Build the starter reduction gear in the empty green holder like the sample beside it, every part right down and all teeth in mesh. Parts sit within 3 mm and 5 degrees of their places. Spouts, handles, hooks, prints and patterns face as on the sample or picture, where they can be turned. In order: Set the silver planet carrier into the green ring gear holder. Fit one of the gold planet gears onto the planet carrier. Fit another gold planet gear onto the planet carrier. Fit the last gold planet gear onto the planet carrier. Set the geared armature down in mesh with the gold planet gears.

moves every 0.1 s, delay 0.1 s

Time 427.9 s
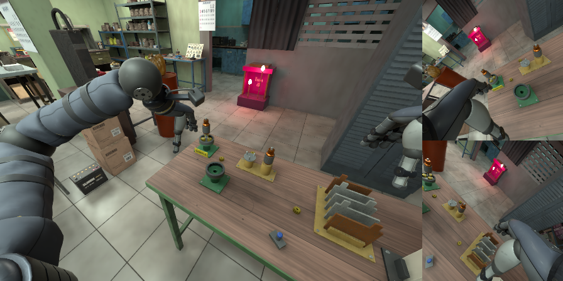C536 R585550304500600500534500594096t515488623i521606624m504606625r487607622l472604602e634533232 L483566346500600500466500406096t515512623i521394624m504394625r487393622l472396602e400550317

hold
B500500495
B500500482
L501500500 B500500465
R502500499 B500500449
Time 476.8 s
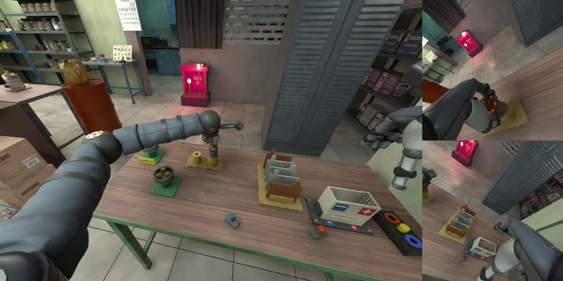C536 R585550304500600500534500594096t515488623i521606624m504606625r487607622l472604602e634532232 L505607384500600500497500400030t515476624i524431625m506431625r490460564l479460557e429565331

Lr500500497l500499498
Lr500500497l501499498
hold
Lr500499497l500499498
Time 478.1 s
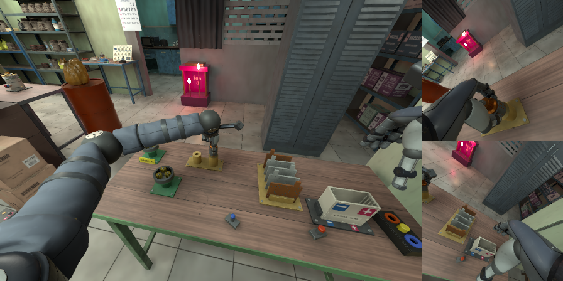C536 R585550304500600500534500594096t515488623i521606624m504606625r487607622l472604602e634532232 L505607384500600500497500400030t515476624i523431625m507430625r490458556l478458551e429565331

L500496500
L500494500
L500490499
L500484499
L499478500
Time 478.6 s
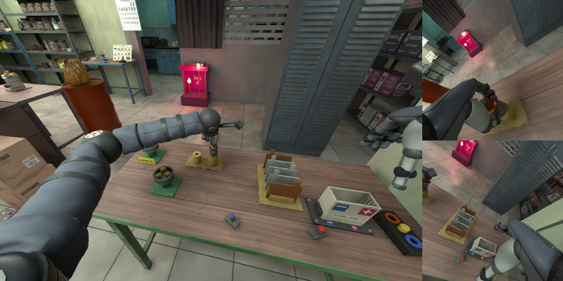C536 R585550304500600500534500594096t515488623i521606624m504606625r487607622l472604602e634532232 L505606384500600500497500400030t515476624i523431625m507431625r490458556l478458551e429564330

L499469500
L499465498
L494468495500502500500
L487476491500504500500
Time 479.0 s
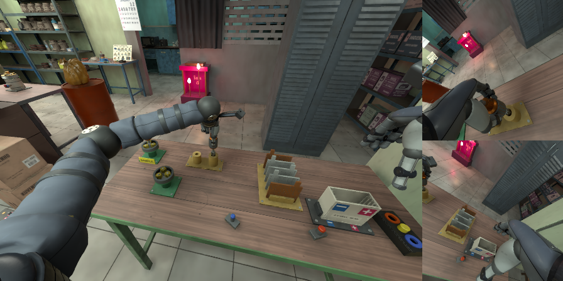C536 R585550304500600500534500594096t515488623i521606624m504606625r487607622l472604602e634532232 L505595384500600500498500400030t515476624i523431625m507431625r490458556l478458551e429559331

L475481485500505499500
L465484479500508500500e458494484
L458486474500510500500e451494477
L455487472500512500500
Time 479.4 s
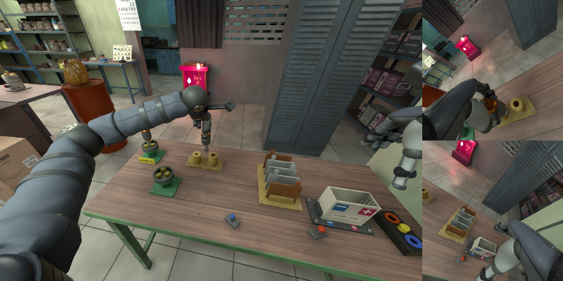C536 R585550304500600500534500594096t515488623i521606624m504606625r487607622l472604602e634532232 L495587378500600500489500401030t515476624i523431625m507431625r490458556l478458551e417557327

L454490471500513500500
L453493471500513500500
L453495471499512500500
L455498471499512500500
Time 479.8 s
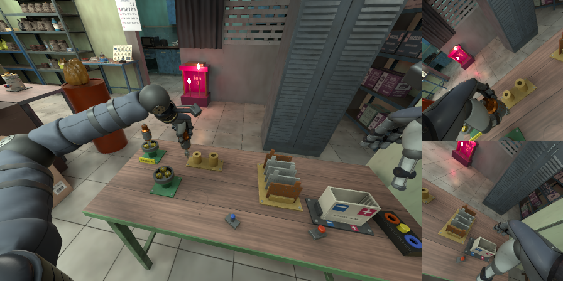C536 R585550304500600500534500594096t515488623i521606624m504606625r487607622l472604602e634532232 L475583366500600501471501404030t515476624i523431625m507431625r490458556l478458551e395556312

L461501475500510500500t504459483i498521493m498521491r500499500
L468505480500507500500
L480509487499504500500
L490510494499503500500
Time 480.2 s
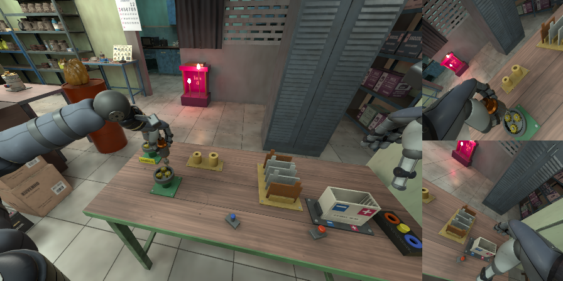C536 R585550304500600500534500594096t515488623i521606624m504606625r487607622l472604602e634532232 L458584355500600501457501410030t515476624i524431625m505431625r490457556l478458551e380555293

L497507498
L499501499
hold
hold
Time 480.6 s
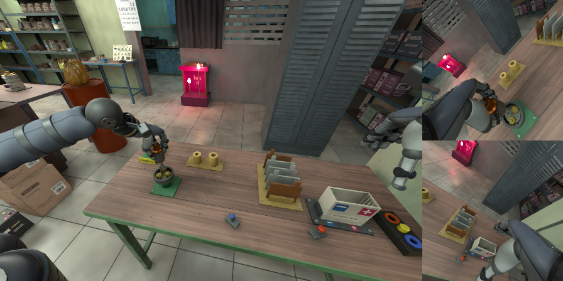C536 R585550304500600500534500594096t515488623i521606624m504606625r487607622l472604602e634532232 L455588354500600500455500411030t515476624i524431625m504431625r490457556l478458551e377555288

hold
hold
L500504500500497500500
L500509500501495500500
L500510499501496500500t503460483m501520491
